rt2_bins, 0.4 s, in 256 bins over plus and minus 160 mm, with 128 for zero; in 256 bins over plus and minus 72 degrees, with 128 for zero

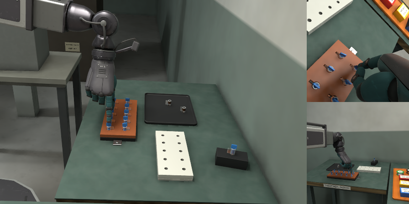R 556 -190 74, 4 37 -93, -24 -90 -37, 0, tips 33 78 94, 29 111 116, 5 29 74, -8 26 68, -19 28 64. Base. Camera 449 -970 495, 27 84 -46, 96 -28 7

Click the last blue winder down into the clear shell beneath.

0 142 102 135 113 129 127 255 128 128 128 127 128 128 128 128 128 128 128 128 128 128 128 128 128 128
